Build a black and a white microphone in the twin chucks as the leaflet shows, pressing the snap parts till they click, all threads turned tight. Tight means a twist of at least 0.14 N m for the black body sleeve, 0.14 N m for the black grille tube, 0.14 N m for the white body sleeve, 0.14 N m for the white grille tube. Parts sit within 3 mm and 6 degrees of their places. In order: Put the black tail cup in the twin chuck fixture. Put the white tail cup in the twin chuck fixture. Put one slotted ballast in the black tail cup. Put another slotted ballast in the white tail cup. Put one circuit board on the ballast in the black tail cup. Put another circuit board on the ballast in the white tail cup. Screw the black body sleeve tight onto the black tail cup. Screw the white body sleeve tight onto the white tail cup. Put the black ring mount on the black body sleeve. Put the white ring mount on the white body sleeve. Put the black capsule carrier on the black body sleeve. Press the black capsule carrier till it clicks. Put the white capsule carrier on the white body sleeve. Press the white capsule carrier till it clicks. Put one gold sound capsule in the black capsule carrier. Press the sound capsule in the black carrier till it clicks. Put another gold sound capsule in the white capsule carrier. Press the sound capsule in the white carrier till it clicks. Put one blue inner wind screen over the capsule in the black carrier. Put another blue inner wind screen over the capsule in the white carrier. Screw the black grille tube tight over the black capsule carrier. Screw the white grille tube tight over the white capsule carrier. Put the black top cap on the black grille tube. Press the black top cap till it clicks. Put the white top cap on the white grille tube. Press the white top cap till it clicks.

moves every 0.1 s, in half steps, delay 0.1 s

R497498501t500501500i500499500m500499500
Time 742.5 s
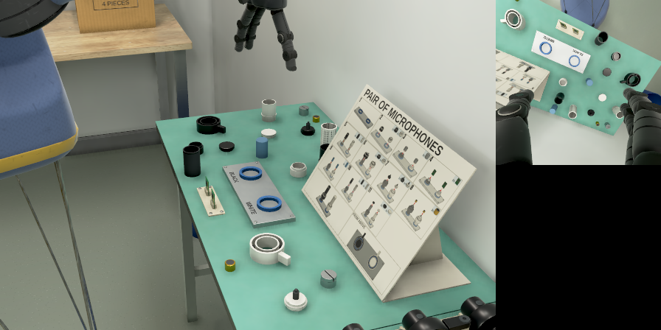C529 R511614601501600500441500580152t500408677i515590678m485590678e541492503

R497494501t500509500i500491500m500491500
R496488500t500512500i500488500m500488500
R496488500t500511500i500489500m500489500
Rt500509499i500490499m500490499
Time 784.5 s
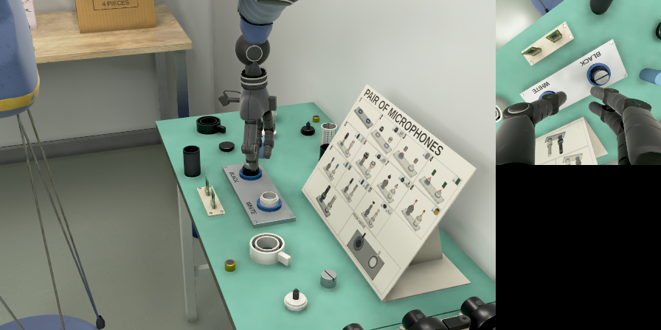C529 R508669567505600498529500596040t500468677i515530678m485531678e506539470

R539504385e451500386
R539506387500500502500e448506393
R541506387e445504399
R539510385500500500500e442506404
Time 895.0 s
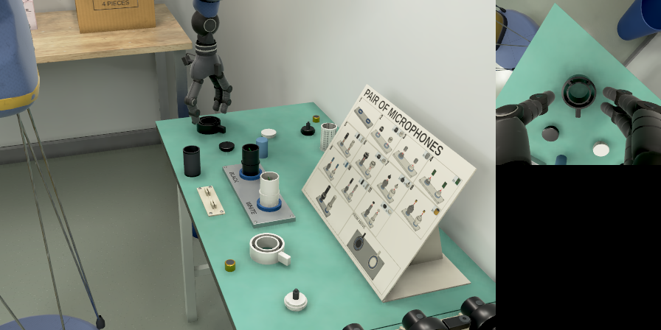C529 R471678661500600500562500579084t500446677i515553678m485553678e507553567

hold
R496512501t500503500i500497500m500497500
R496528501500498500500t500505500i500495500m500495500
R496532501
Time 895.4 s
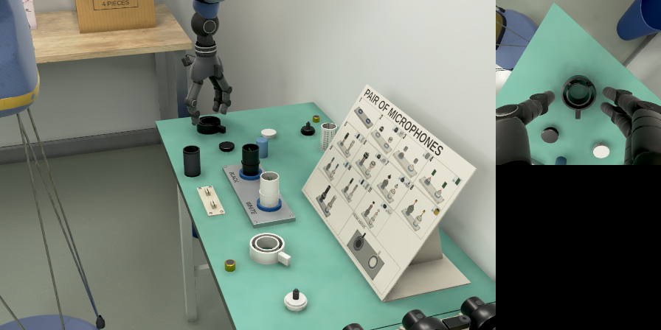C529 R470681661500600500561500579080t500448677i515551678m485551678e507555567

R496528501500500500500t500505500i500495500m500495500
R498520500t500505500i500495500m500495500
R498512500t500505500i500495500m500495500
Rt500505500i500495500m500495500
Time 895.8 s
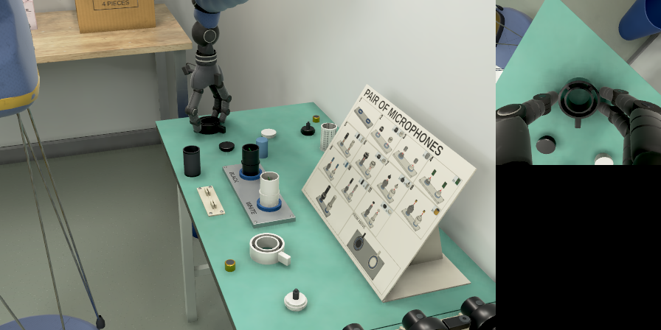C529 R470686661500600500561500579070t500454677i515546678m485546678e506559568

Rt500500499i500495500m500495500
Rt500501500i500499500m500499500
Rt500505499i500498499m500497499
R498496502t500509499i500497499m500496499
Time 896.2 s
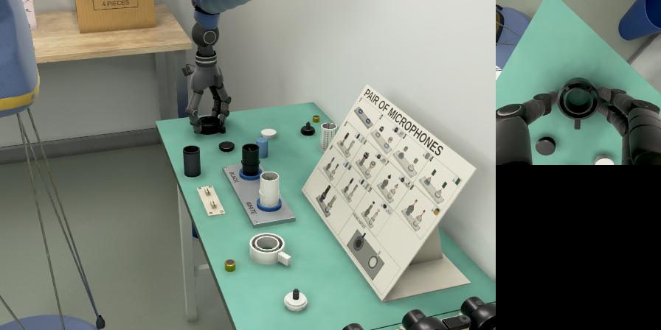C529 R470686661500600500561500579067t500454677i515543678m485543678e506559568

R498486500500494500500t500509499i500496499
R498472498500486500500i500495499m500494499
R504456491500482500500e508460487
R508446479500480500500
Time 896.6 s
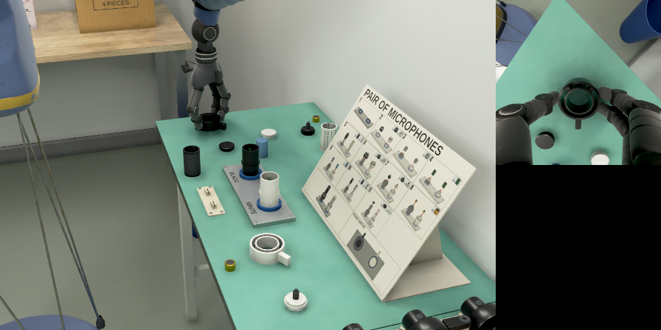C529 R471681660500600500554500584065t500456677i515543678m485544678e507554566

R518442455500478500500i500494500
R528444432500474500500
R536452415500472500500
R539460407498472500500e522454409
